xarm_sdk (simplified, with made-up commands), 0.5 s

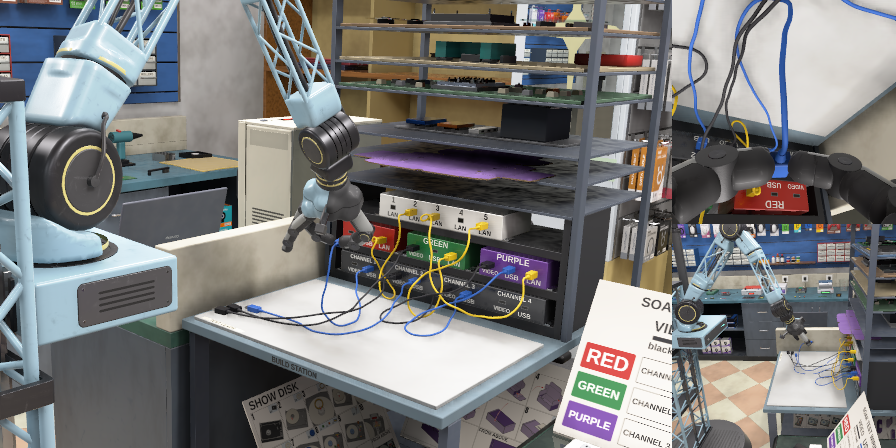R 702 86 175, 45 34 -82, -47 87 10, 8, tips 0 -19 158, 30 95 176, 0 13 160, -30 95 176. Base. Camera -443 -998 579, 71 67 -23, 69 -72 3
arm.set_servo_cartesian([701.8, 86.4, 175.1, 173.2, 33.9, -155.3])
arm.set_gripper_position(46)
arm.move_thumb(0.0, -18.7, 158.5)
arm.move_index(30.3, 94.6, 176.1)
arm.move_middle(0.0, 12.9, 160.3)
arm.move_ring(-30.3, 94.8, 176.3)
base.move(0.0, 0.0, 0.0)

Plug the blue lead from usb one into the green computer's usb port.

arm.set_servo_cartesian([751.8, 32.3, 177.2, 173.5, 35.3, -175.5])
arm.set_gripper_position(0)
arm.move_thumb(0.0, -9.0, 153.1)
arm.move_index(30.3, 94.5, 176.1)
arm.move_middle(0.0, -2.1, 151.9)
arm.move_ring(-30.3, 94.7, 176.3)
